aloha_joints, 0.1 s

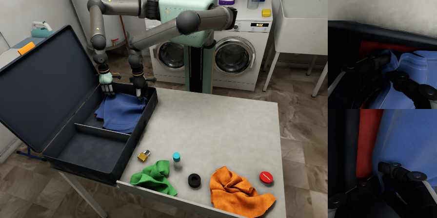R joints 113 40 -125 97 -62 12 118, 585 -253 85, 10 6 -99, 88 46 12, 2, tips 0 -13 143, 23 2 146, 0 6 148, -23 -6 143. L joints 110 -3 -117 86 -66 15 20, 534 -52 87, 11 4 -99, 93 35 12, 3, tips 0 14 142, 23 4 144, 0 -6 148, -23 -2 145. Torso joints 680. Base. Camera 1172 596 853, -56 -44 -70, -53 84 -10
[1.913, -0.058, -2.035, 1.503, -1.151, 0.256, 0.341, 0.02, 0.000, 0.014, 0.142, 0.023, 0.004, 0.144, 0.000, -0.006, 0.148, -0.023, -0.002, 0.145, 1.965, 0.691, -2.186, 1.687, -1.076, 0.205, 2.064, 0.01, 0.000, -0.013, 0.143, 0.023, 0.002, 0.146, 0.000, 0.006, 0.148, -0.023, -0.006, 0.143, 0.680, 0.000, 0.000, 0.000]

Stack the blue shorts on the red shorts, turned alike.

[1.889, -0.041, -2.034, 1.473, -1.143, 0.322, 0.284, 0.00, 0.000, -0.006, 0.133, 0.023, 0.012, 0.139, 0.000, 0.012, 0.139, -0.023, 0.009, 0.140, 1.948, 0.634, -2.195, 1.623, -1.137, 0.266, 2.090, 0.00, 0.000, 0.006, 0.133, 0.023, -0.011, 0.139, 0.000, -0.011, 0.139, -0.023, -0.013, 0.139, 0.680, 0.000, 0.000, 0.000]
